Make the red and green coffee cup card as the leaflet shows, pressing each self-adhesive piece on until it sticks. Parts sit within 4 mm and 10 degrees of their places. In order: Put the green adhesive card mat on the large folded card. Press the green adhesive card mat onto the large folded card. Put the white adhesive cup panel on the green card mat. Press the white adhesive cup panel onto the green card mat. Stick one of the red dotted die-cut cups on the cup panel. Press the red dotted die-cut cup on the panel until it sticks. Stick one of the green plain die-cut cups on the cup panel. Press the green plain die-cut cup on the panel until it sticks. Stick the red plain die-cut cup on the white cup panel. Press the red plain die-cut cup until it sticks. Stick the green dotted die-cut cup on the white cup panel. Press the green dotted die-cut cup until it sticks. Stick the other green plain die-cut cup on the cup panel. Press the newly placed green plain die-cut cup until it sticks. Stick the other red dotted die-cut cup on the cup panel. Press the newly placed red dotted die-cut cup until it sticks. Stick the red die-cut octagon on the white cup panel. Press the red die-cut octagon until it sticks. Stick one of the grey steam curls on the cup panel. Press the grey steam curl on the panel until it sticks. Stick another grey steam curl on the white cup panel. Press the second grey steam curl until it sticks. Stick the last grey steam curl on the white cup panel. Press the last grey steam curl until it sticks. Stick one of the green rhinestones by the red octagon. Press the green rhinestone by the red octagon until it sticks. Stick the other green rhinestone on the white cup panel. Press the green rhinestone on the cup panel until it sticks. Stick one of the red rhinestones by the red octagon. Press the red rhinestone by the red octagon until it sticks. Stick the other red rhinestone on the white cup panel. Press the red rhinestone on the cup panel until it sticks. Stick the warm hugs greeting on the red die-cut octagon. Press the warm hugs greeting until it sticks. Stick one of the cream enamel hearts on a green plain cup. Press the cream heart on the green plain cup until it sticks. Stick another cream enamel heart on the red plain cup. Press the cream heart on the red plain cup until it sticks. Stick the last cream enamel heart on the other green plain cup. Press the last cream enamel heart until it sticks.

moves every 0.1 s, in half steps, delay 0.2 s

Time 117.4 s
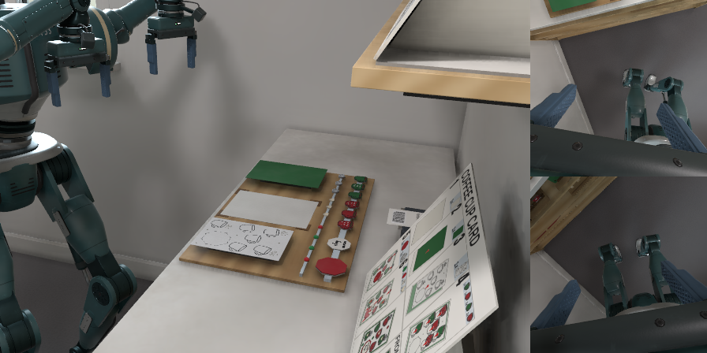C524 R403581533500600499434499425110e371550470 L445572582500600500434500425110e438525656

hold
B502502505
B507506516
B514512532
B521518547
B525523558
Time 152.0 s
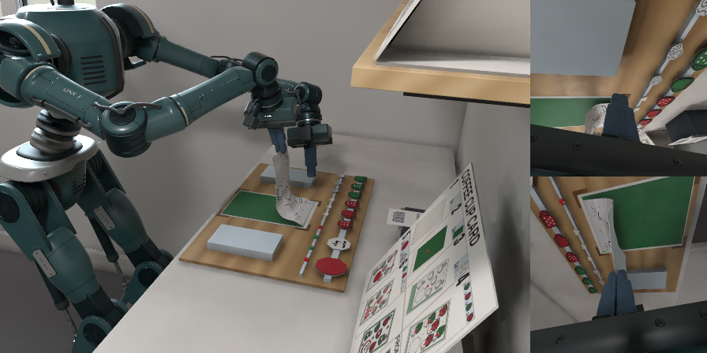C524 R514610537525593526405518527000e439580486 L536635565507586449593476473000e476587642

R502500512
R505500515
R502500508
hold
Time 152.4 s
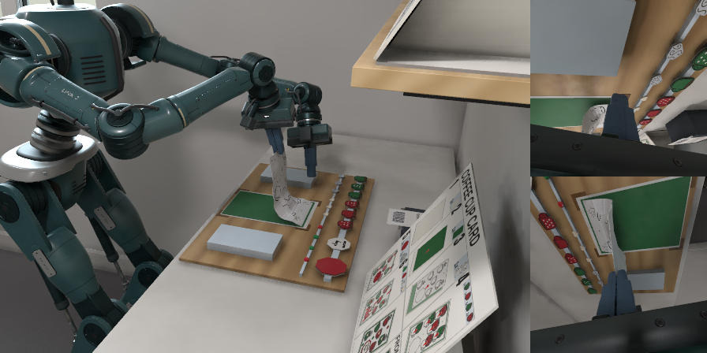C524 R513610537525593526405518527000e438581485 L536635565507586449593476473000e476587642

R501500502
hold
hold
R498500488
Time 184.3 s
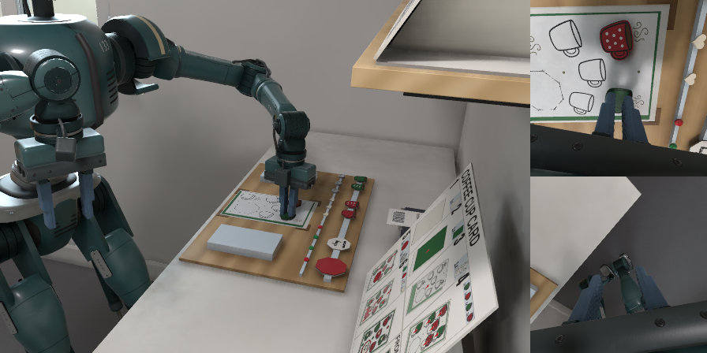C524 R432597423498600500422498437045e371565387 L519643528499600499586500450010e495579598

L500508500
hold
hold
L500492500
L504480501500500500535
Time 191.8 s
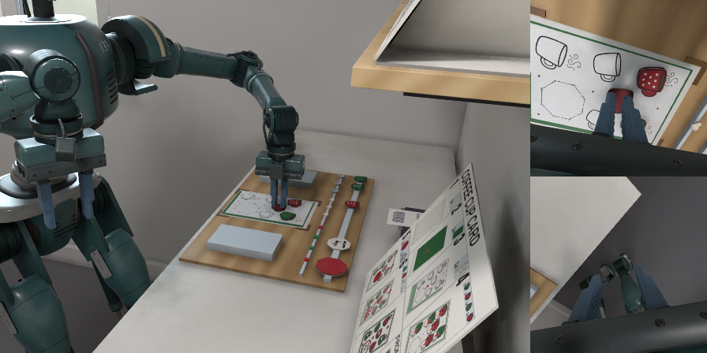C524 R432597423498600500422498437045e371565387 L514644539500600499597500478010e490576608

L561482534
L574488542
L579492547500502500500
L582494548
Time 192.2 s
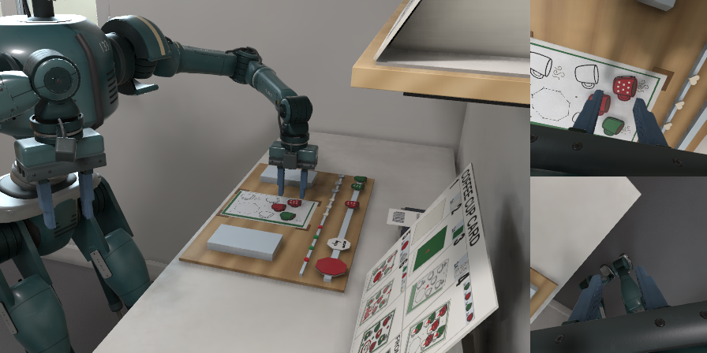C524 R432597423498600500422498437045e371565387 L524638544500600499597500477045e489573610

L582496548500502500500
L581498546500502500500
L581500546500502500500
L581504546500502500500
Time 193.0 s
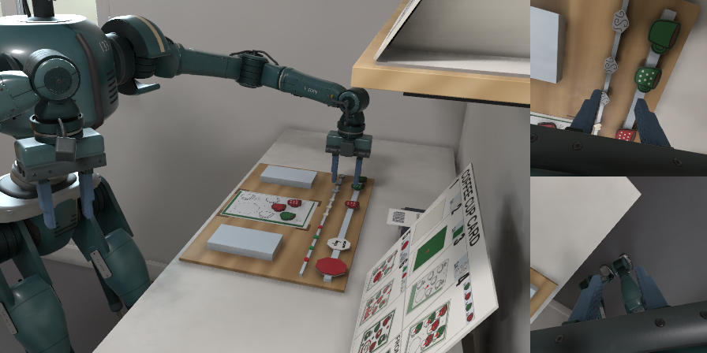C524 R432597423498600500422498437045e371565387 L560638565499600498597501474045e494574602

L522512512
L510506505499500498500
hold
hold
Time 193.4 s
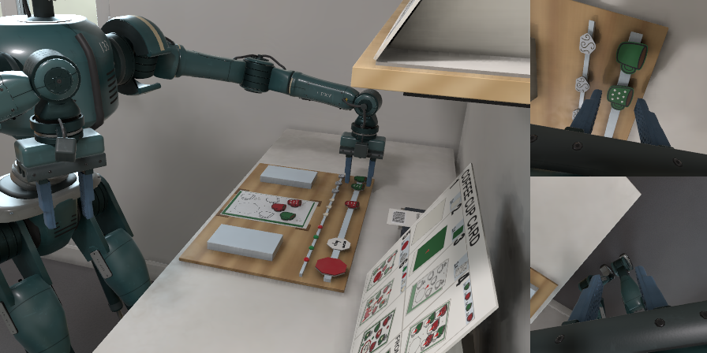C524 R432597423498600500422498437045e371565387 L567641569498600498596501473045e498576594

hold
L500512500501500498500
L500520500501502498494
L498516501
L500504500
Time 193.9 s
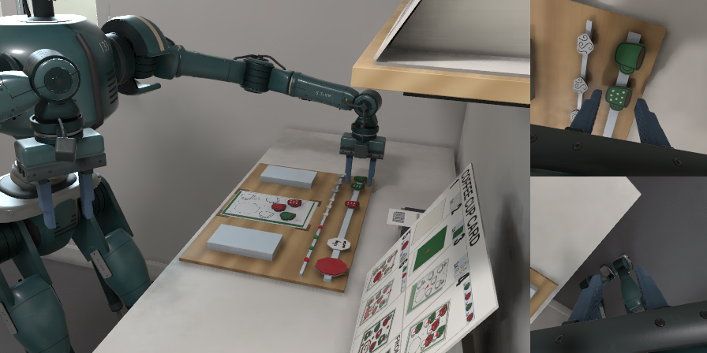C524 R432597423498600500422498437045e371565387 L568642569500600498596500473045e498576594

hold
L500500500500500500490
L500500500
hold
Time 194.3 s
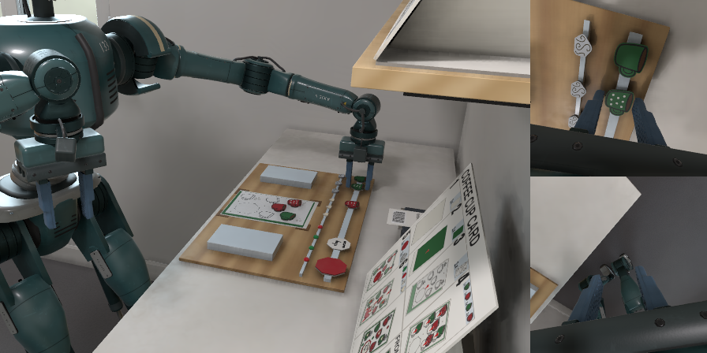C524 R432597423498600500422498437045e371565387 L567644569500600499596500472039e498577594

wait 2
L500492500
L498482499
L481476493500496500500
L460478487500494500500
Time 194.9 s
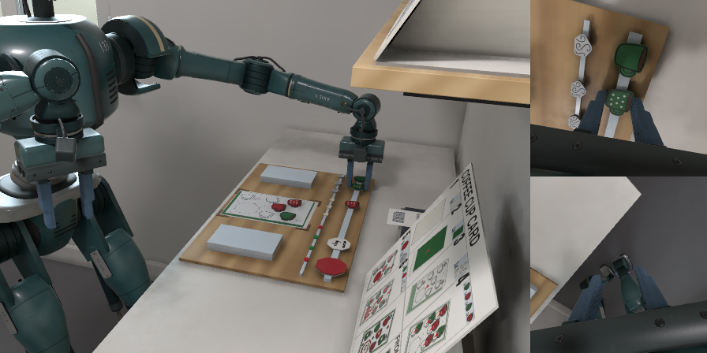C524 R432597423498600500422498437045e371565387 L567643569500600499596500472034e498577594

L437484478500492500500
L420490472500490500500
L411494469499490502500
L411496469499490502500
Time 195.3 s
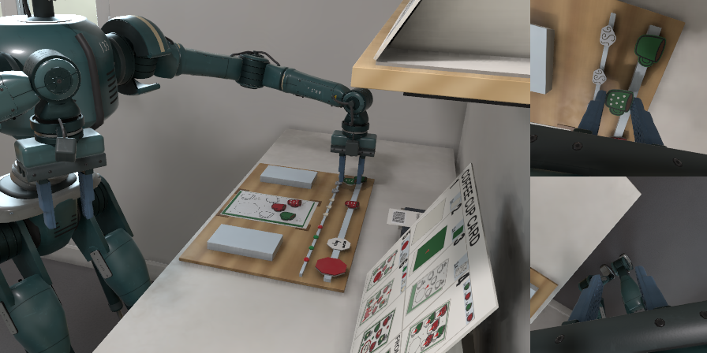C524 R432597423498600500422498437045e371565387 L559638566501600499597499476034e494574602

L413500468499490502500
L411502469499490502500
L410504467501490502500
L411508469501490502500
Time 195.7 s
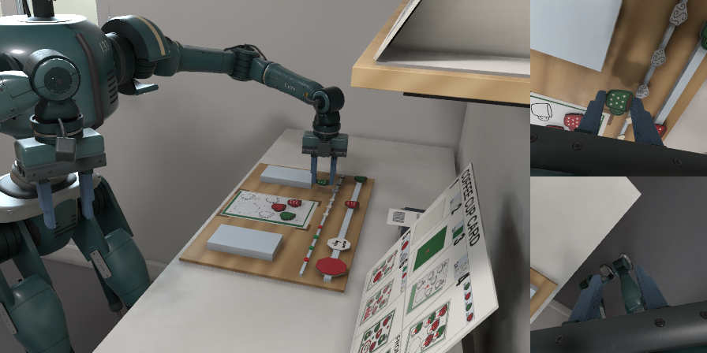C524 R432597423498600500422498437045e371565387 L540637560500600499599499484034e487572612

L413512470501488502500
L418516471499490502500
L439520477498492501500e497498503
L460522485500494500500e502496499
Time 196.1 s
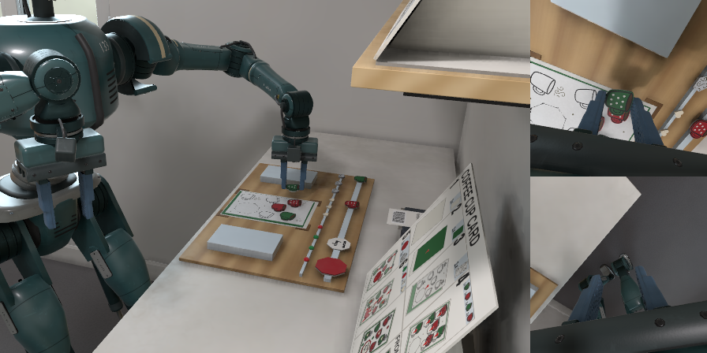C524 R432597423498600500422498437045e371565387 L521639553500600500600500492034e484570617

L481514493e501502498
L493508496
hold
hold
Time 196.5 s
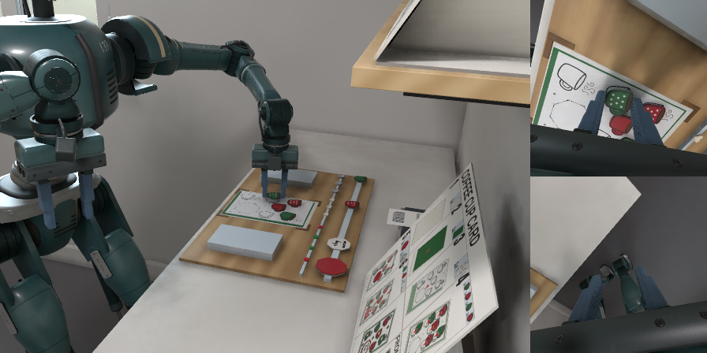C524 R432597423498600500422498437045e371565387 L511643549500600500600500496034e483570617

hold
L500508500
L500516500
L500512500
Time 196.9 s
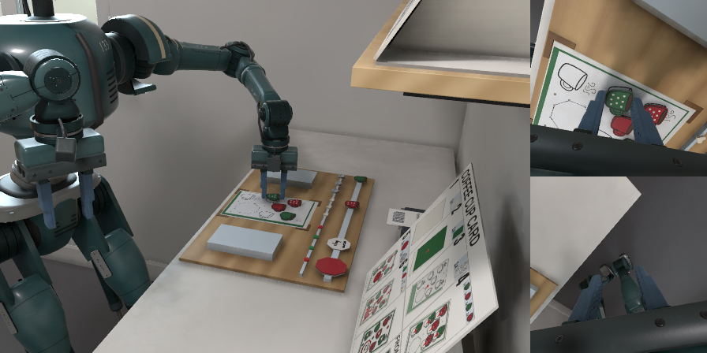C524 R432597423498600500422498437045e371565387 L511643549500600500600500496034e483571617

L500504500500500500514
L500504500500500500505
L500502500
L500494500
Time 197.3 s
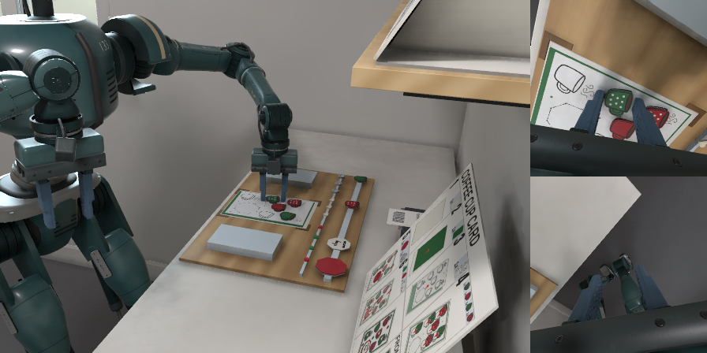C524 R432597423498600500422498437045e371565387 L511645549500600500600500496044e484571616

L500488500
hold
hold
L501500502
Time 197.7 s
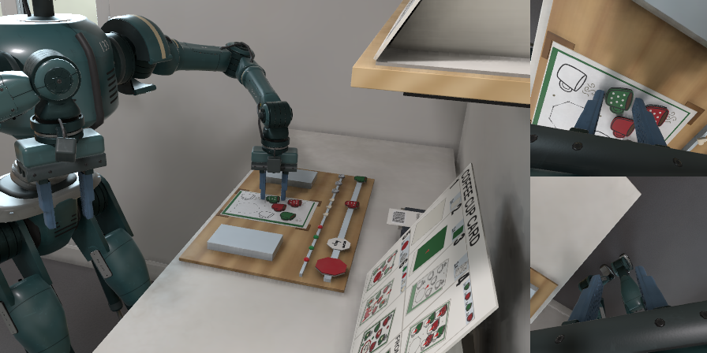C524 R432597423498600500422498437045e371565387 L511644549500600500600500496039e483571617

L501500502500500500471
hold
hold
hold
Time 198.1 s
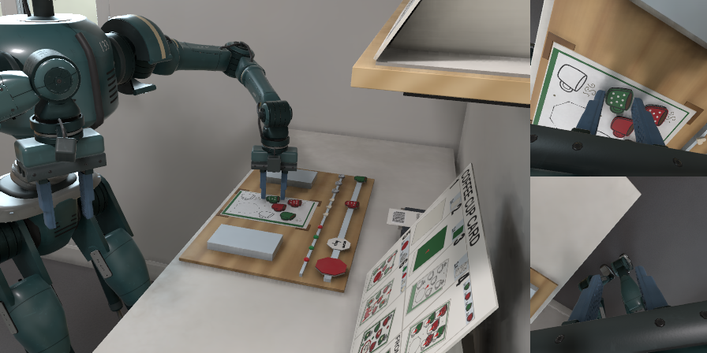C524 R432597423498600500422498437045e371565387 L511644550500600500600500496032e483571617

hold
hold
L500504500
L500508500
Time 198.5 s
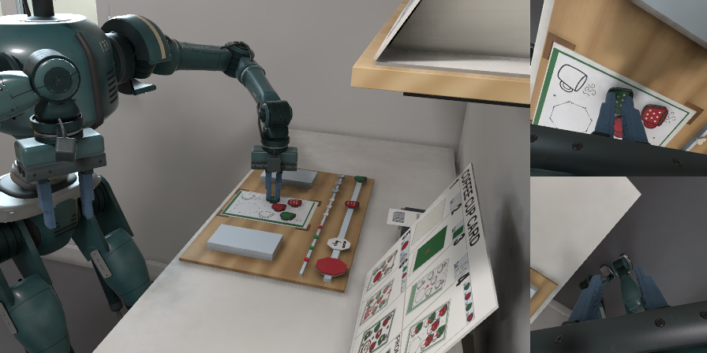C524 R432597423498600500422498437045e371565387 L511644550500600500600500496010e483571617

L500508500
hold
hold
L500496500
L504484501500500500535
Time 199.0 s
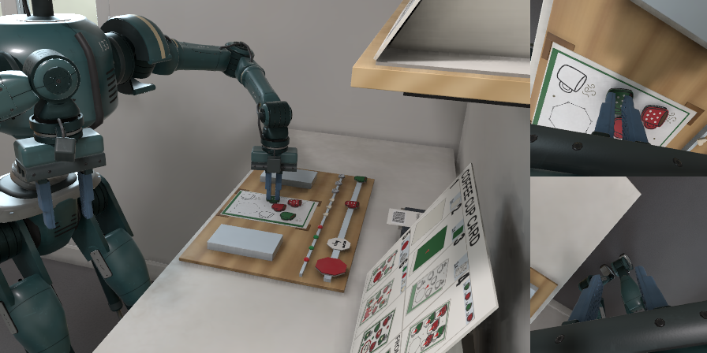C524 R432597423498600500422498437045e371565387 L511644550500600500600500496010e483571617

L522476510500502500500
L543476524500504500500
L566482536500508500500
L583486546500510500500
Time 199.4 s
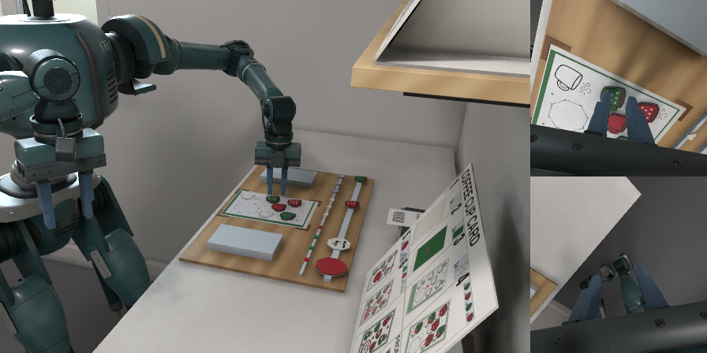C524 R432597423498600500422498437045e371565387 L514640551500600500600500495025e483570617

L591490552500510500500
L593494551500510500500
L592498549500510500500
L592498549499510498500
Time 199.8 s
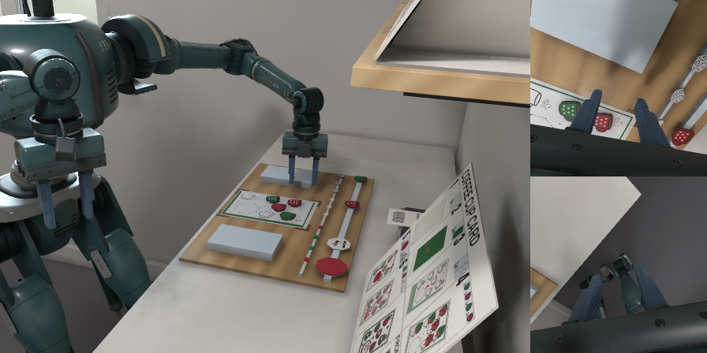C524 R432597423498600500422498437045e371565387 L532638561499600499599501488045e483569617

L593500551499510498500
L593502551502510499500
L592506549502510499500
L588510548499510498500
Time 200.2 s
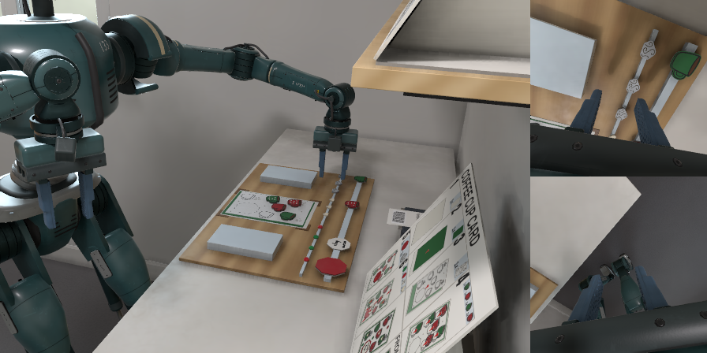C524 R432597423498600500422498437045e371565387 L553637573499600499598501481045e488572612

L570512537499508498500
L547514523501506498500
L525510513
L511504507
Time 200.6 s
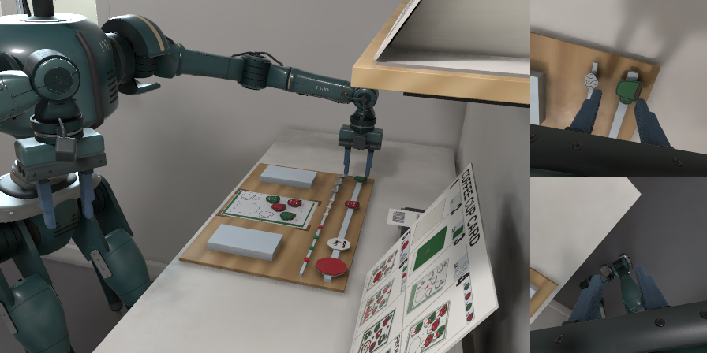C524 R432597423498600500422498437045e371565387 L569640581499600498597501474045e496575598

hold
hold
hold
L500512500500502500500
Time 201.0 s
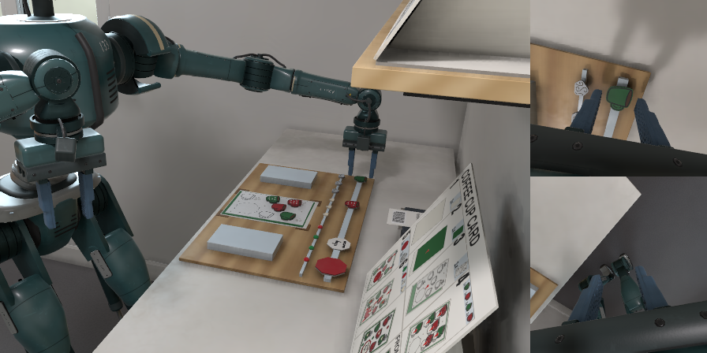C524 R432597423498600500422498437045e371565387 L571641583500600498596500473045e498575594

L500522500500502500494
L501516498
hold
hold
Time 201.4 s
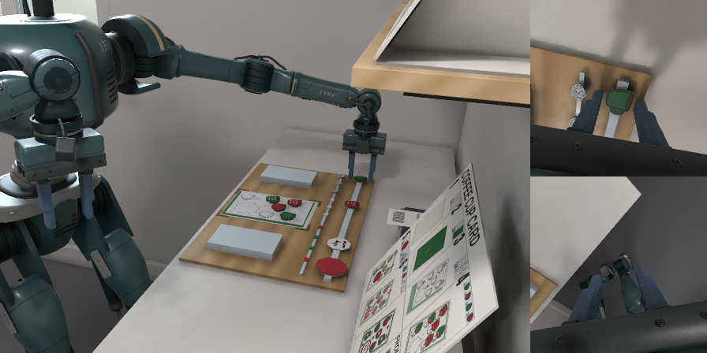C524 R432597423498600500422498437045e371565387 L571644583500600498596500473039e498576593

L500500500500500500490
hold
hold
hold
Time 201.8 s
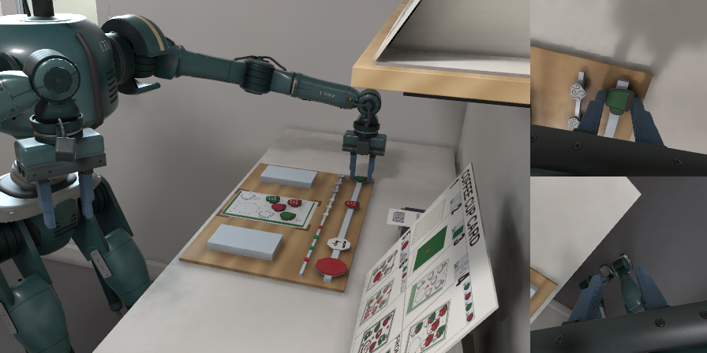C524 R432597423498600500422498437045e371565387 L571644583500600498596500473035e498576593

L500498500
L500492500
L498484499
L479480492500502500500
L453480483500504500500
L425484473500506500500
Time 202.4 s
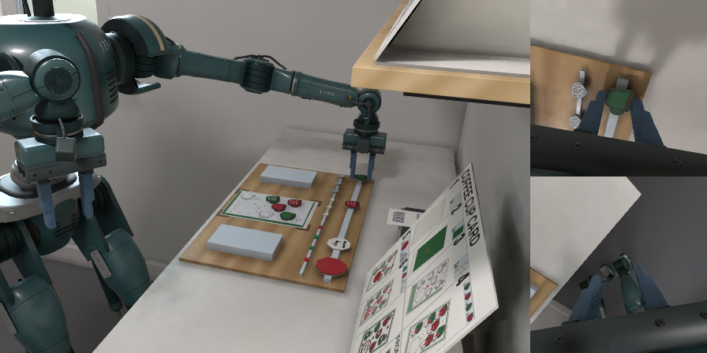C524 R432597423498600500422498437045e371565387 L571642583500600498596500473034e498576594

L406488466500508500500
L398492462499508502500
L398496460499508502500
L398500460499508502500
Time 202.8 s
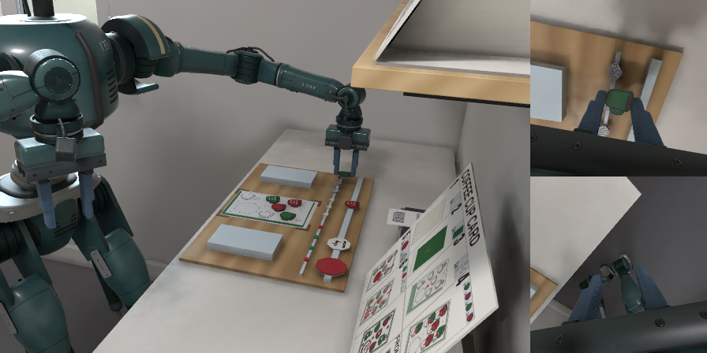C524 R432597423498600500422498437045e371565387 L557638577501600499595499468034e489572610

L397500463499508502500
L397502463499506502500
L398504460499506502500
L398506460501508502500
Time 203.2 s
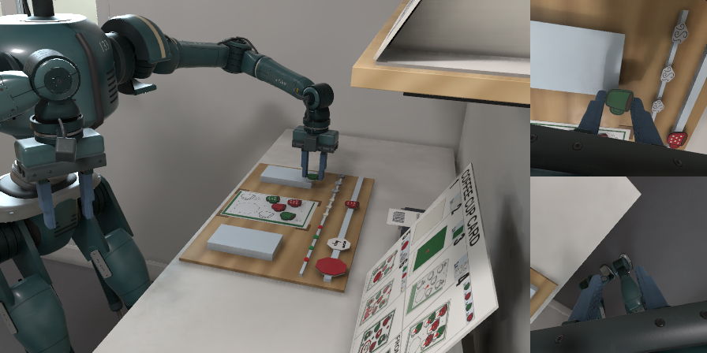C524 R432597423498600500422498437045e371565387 L534637569501600499593499462034e481568620

L398508460501508502500
L400512461498508501500
L405516464498508501500
L427520472501506502500
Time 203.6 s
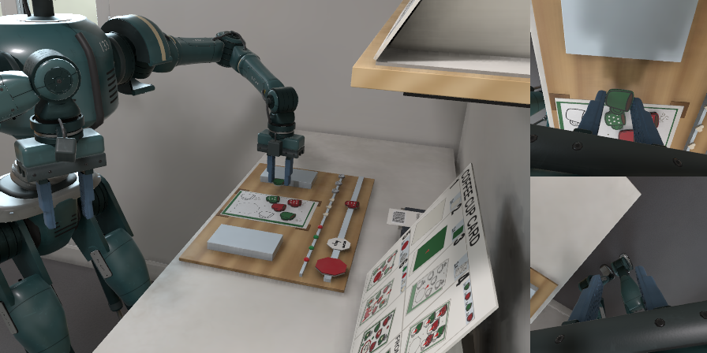C524 R432597423498600500422498437045e371565387 L512638560500600500590500457034e477565624

L452520481501504502500
L476514491
L491506497
hold
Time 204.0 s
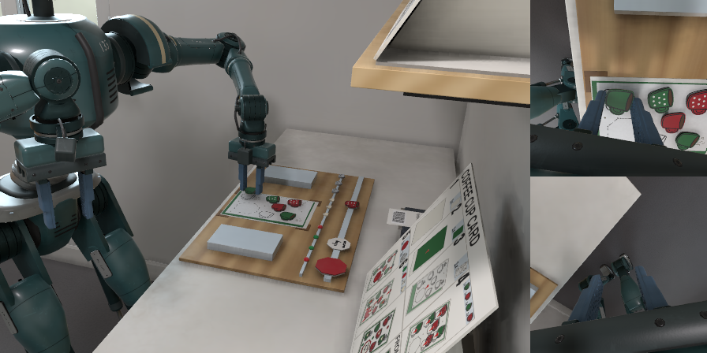C524 R432597423498600500422498437045e371565387 L496642554500600500588500453034e477566623

L498502501
hold
L500500500
hold
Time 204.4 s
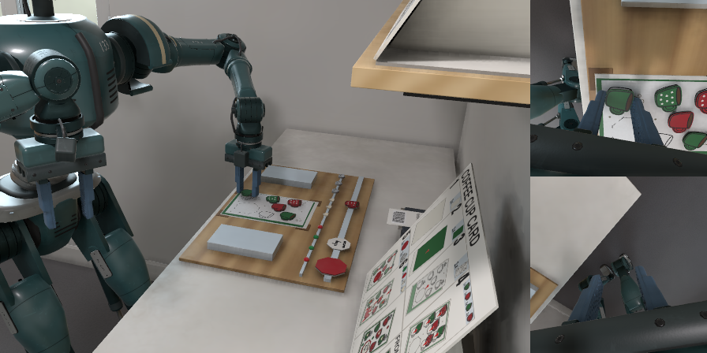C524 R432597423498600500422498437045e371565387 L495643554499600500588500453034e477567623

L502506499
L502514499
hold
L500504500500500500514
L500502500500500500505
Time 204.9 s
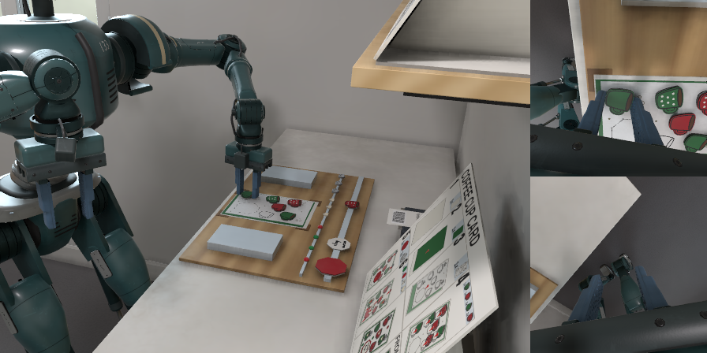C524 R432597423498600500422498437045e371565387 L495645554499600500588501453034e477567623

L500498500
L502492499
L500486500
hold
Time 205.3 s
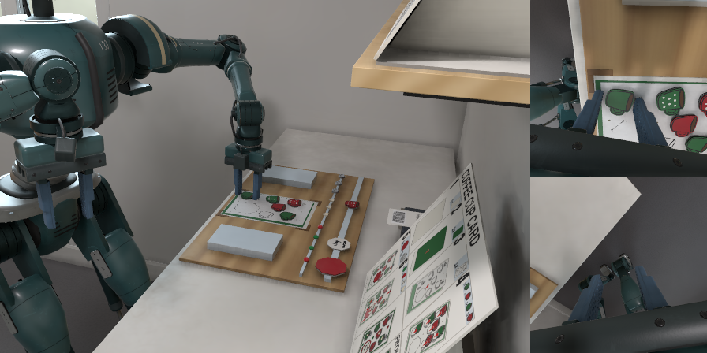C524 R432597423498600500422498437045e371565387 L495645554499600500588501453039e477567623

L501498502
hold
L501502502500500500471
hold
